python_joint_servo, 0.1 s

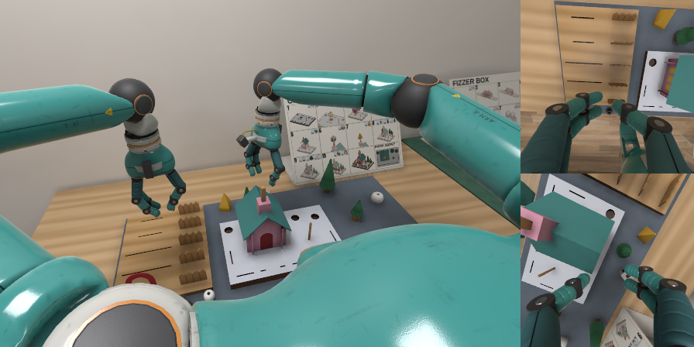R joints 103 27 -79 63 102 -85 29, 536 12 985, -4 8 -100, 89 46 0, 48, tips 0 -33 146, 12 32 147, -12 32 147. L joints 106 78 -90 109 -74 81 -39, 435 260 1020, 0 0 -100, 0 -100 0, 13, tips 0 15 146, 12 -14 147, -12 -14 147. Torso joints 478. Base. Camera -69 156 1429, 80 -18 -58, -24 -97 -3
right.servo_j([1.797, 0.477, -1.379, 1.093, 1.783, -1.489, 0.501])
right.gripper.move(0.048)
right.move_thumb(0.000, -0.033, 0.146)
right.move_index(0.012, 0.032, 0.147)
right.move_middle(-0.012, 0.032, 0.147)
left.servo_j([1.851, 1.354, -1.569, 1.909, -1.294, 1.420, -0.672])
left.gripper.move(0.013)
left.move_thumb(0.000, 0.015, 0.146)
left.move_index(0.012, -0.014, 0.147)
left.move_middle(-0.012, -0.014, 0.147)
torso.move(0.478)
base.move(0.000, 0.000, 0.000)

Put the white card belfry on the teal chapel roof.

right.servo_j([1.760, 0.463, -1.383, 1.017, 1.756, -1.430, 0.726])
left.servo_j([1.852, 1.355, -1.568, 1.910, -1.294, 1.421, -0.672])
left.move_thumb(0.000, 0.016, 0.145)
left.move_index(0.012, -0.015, 0.147)
